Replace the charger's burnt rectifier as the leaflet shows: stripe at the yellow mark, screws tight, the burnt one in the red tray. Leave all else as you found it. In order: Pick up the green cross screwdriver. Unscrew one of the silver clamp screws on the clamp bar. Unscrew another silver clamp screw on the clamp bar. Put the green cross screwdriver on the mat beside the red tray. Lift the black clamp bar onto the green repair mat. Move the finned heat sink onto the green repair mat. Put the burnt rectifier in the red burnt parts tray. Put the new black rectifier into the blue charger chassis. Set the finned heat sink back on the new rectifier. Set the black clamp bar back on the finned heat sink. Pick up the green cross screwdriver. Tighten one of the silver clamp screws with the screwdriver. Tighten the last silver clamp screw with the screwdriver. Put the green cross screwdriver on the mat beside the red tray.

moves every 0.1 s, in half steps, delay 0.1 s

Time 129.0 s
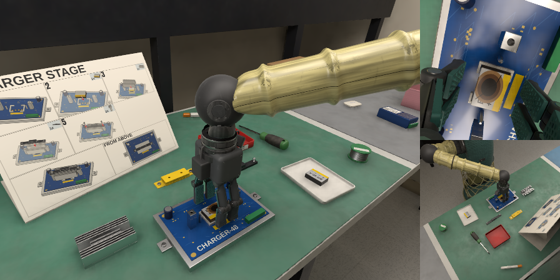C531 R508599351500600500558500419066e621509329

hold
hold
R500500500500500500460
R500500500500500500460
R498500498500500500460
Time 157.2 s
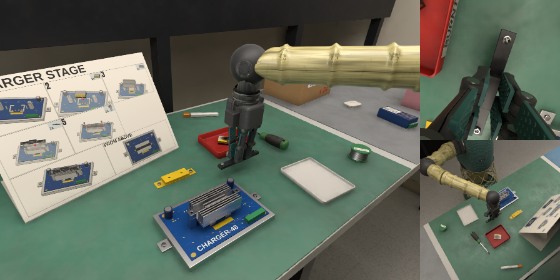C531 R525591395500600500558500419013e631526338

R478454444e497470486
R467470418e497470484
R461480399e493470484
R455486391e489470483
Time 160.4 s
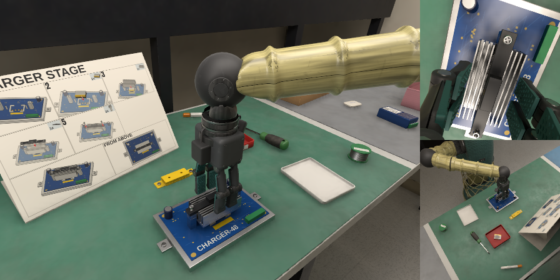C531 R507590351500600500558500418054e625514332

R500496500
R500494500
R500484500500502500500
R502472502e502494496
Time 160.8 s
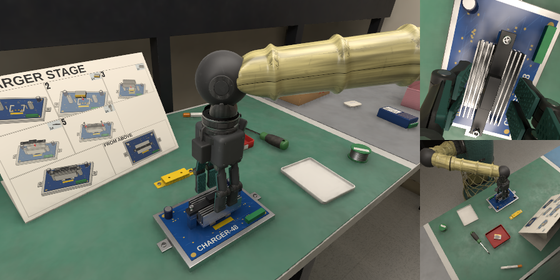C531 R508588351500600500557500418054e625513332

R511464515500508500500e510494495
R526466536500520500500e518492493
R542474557500532500500e528496494
R555486576500542500500e534500496
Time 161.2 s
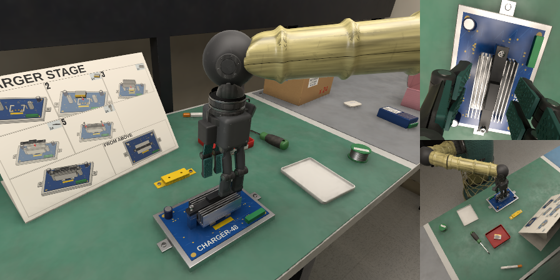C531 R513581358500600500545500411054e630512330

R562496590500550500500e536504496
R566500593500552500500e532506498
R566500593500550498500e528506498
R566498593500550498500e524506500
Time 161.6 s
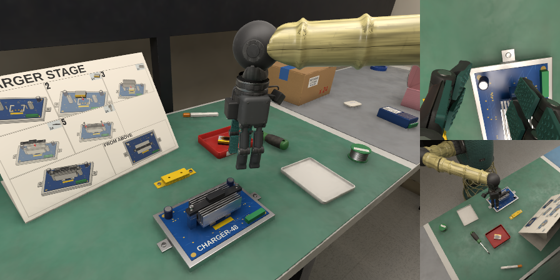C531 R527581379500600500509500400054e637514330

R566498593500552500500e520506501
R566500593502552500500e516508501
R568500593502552498500e510508503
R566500593500552498500e506510504
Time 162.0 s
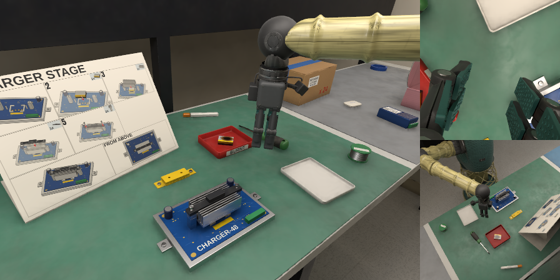C531 R542581399500600499470499405054e641516330

R566498593500552500500e499510508
R564500592502550500500e495512508
R560498586502546498500e491514509
R549498571502540498500e489512509
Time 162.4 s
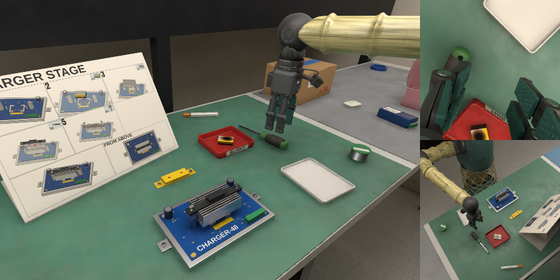C531 R557580419499600499436499423054e640519333

R535498550502530498500e489508507
R518500527502516498500
R507500511502506498500
R500498502502502500500
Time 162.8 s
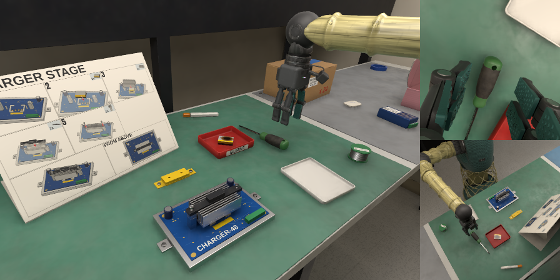C531 R562581427500600500426500433054e638520334

hold
hold
hold
hold
R498506502
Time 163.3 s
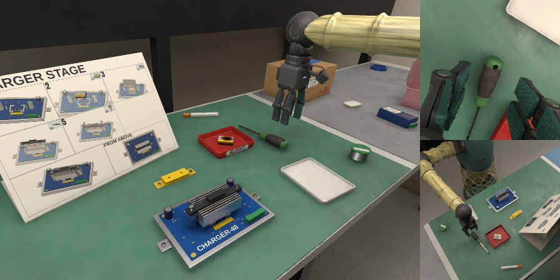C531 R562580427500600500425500433054e639520334

R494518504502500502500
R485546511506502504500
R481572517510504507500
R481582515508502507500e511532513
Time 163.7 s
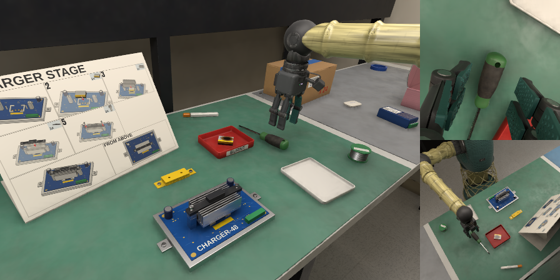C531 R560587429498600503425500434053e639522335

R487576509506502506500e513534515
R494558504
R498536500
R498518498
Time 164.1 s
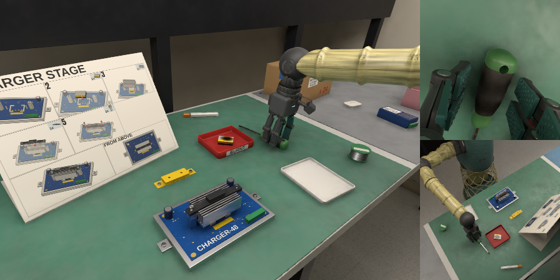C531 R558602431494600506424500435054e640528337

R500508498
hold
hold
hold
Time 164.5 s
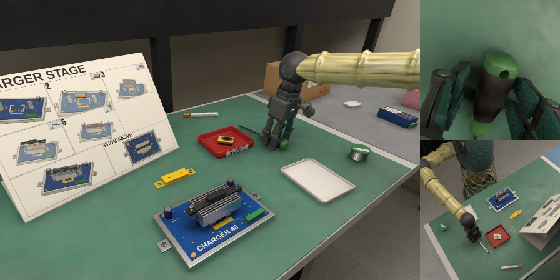C531 R558604430494600506424500435054e640528338

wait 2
R500500500500500500460
R498500500500500500460
R498500498500500500460
hold
R500498500
R500498500500500500460
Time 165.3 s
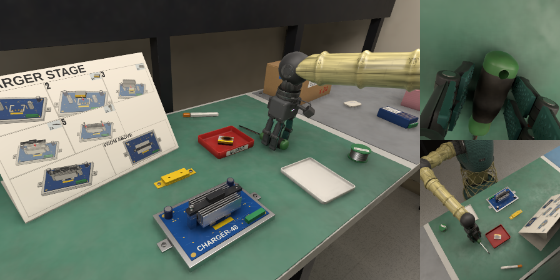C531 R558604430494600506424500435037e640528338

R500500500500500500490
R500498498500500500490
R500496498500500500490
R498492500
R498476500
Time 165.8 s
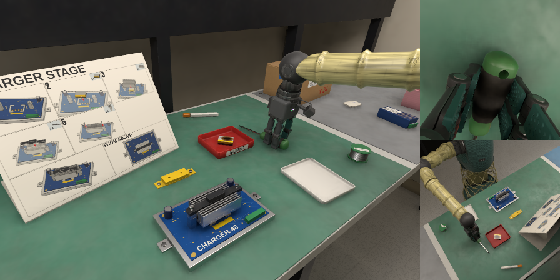C531 R558603430494600506424500435032e640528338

R500454498
R506434498496492496500e490484493
R516424499489478489500e474490500
R524422506481462477500e444492504
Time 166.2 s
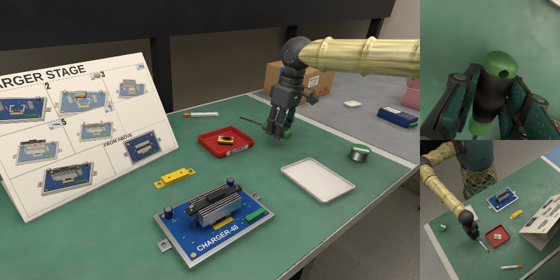C531 R560591430497600502429499430032e638525337

R527422512476446464500e403496512
R517424515475434454500e371502514
R501426516477430448500
R483432513486430445500
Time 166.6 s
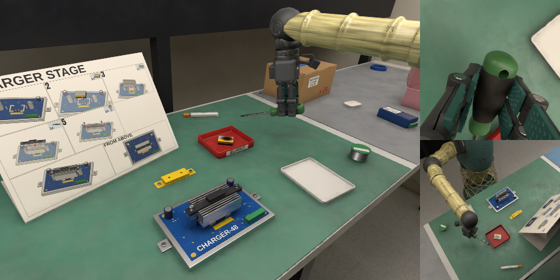C531 R564574434529595490468500405032e613525339

R463438508494428443500e367472475
R448444499500428444500
R433448486506428444500
R428458469514430447500
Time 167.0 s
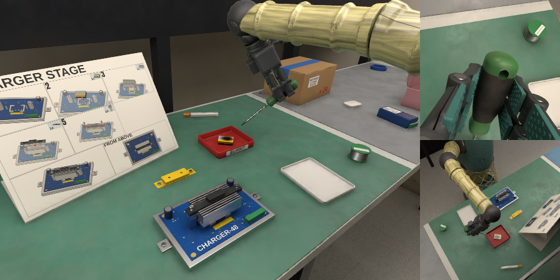C531 R556563434561579509514500401032e595520334

R425464453519430449500e484408433
R424472439523434455500e499408428
R429482427526438464500e503412424
R439490418528442468500e507418424
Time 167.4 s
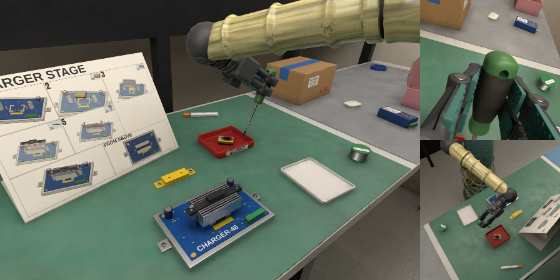C531 R540557424569549553561501421032e589501320

R446496406532442472500e511422423
R455502397534444476500e511430423
R467512390536444478500e511438425
R477520390537446482500e506450436
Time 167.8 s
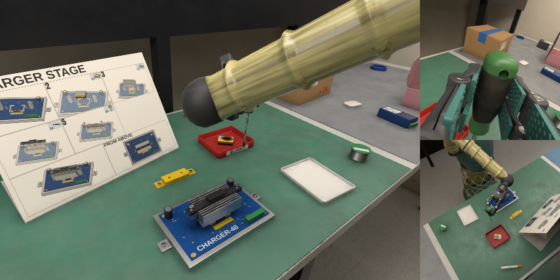C531 R528557400540513591592501460032e592481299

R488530407531456488500e499470458
R498538434522468493500e493490482
R500532466514482497500e490502497
R501520488
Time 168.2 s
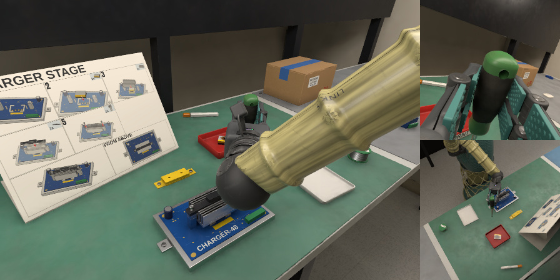C531 R526564384514494599599500486032e591477293

hold
hold
hold
R500504502
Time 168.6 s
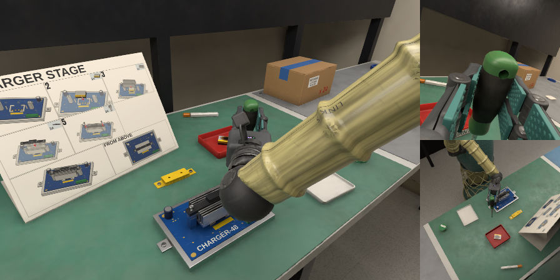C531 R527565384514494599599500485032e590478293

R500508500
R498518498
R498528494
R497530484498500500500e489510511
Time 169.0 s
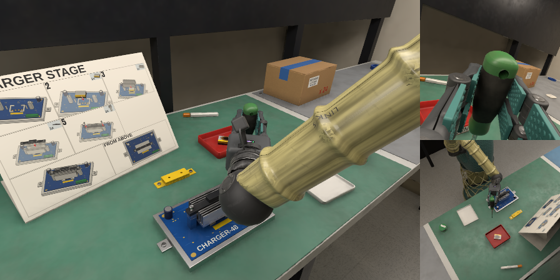C531 R526568384515494599599500485032e589479294

R496524472494500502500e498504506
R496516466490500501500e504496498
R494520466482500501500e516492495
R496520470474500502500e534490496
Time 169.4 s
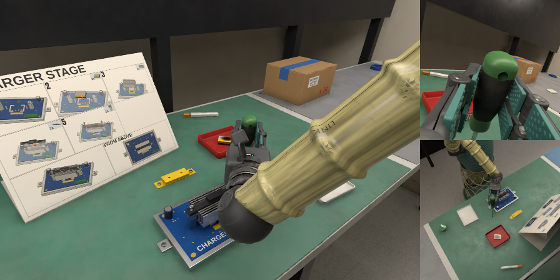C531 R525572377514498599599500486032e588479295

R498518476470500504500e546490499
R499516484466500504500e552492501
R499516488464502504500e556494504
R499514490464500506500e560496506
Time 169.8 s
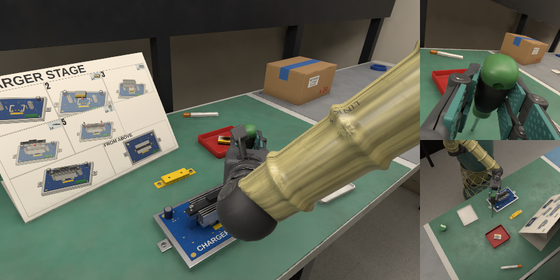C531 R525573372515519597599500485031e597477294

R499514492462500505500e565498510
R501508492462498505500
R499506490459498507500
R499504492459500507500
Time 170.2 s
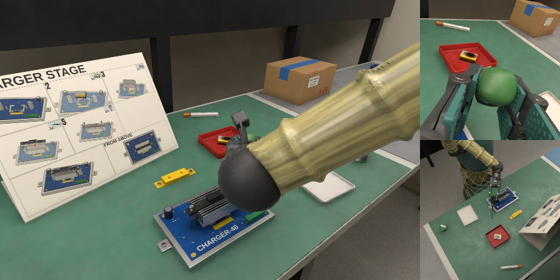C531 R525575370514541590599500485032e606476295

R496504494460500505500e561514524
R496504494459498507500
R498502496459498507500
R500502496461498507500
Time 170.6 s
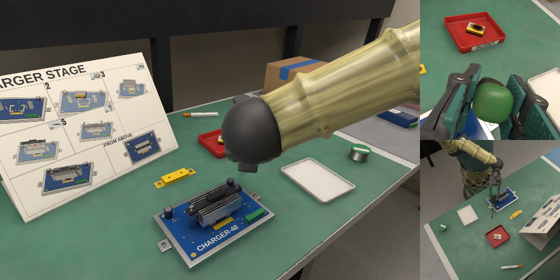C531 R524576368511568572599500485032e621480300

R498502496466500506500
R498502496476500504500e528524526
R498502498486500503500
hold
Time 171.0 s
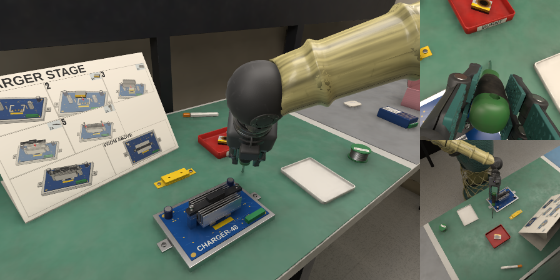C531 R524576368509579560599500485031e626483304

hold
R500498500
R500490500
R500470500
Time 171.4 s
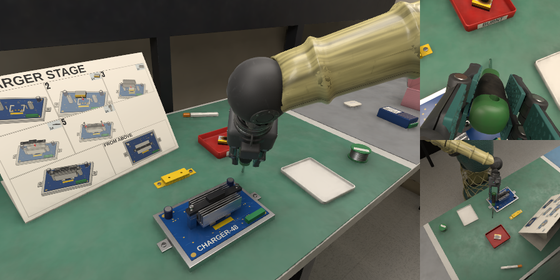C531 R524575368509581558599500485031e627484305

R500450498498498500500
R501436492490496501500e528498494
R501430486480492503500e538508505
R499428480466486504500e541520517
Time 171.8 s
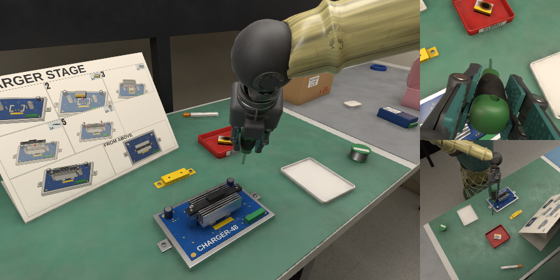C531 R524563366506585552599500489031e633484304

R494428474454480503500e532530528
R488436473448478501500e511536539
R483446479448480499500
R481462483454482499500
